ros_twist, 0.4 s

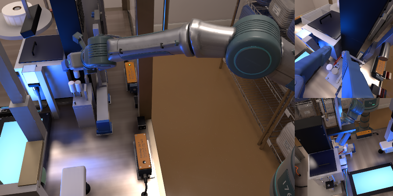R 798 -477 254, 40 -64 -65, -91 -36 -21, 36. Camera 660 264 848, -10 -67 -73, -99 14 0

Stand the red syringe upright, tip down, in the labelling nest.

twist: {linear: {x: -0.020, y: 0.027, z: -0.027}, angular: {x: 0.49, y: -0.28, z: -0.34}}
gripper: {position: 0.036}
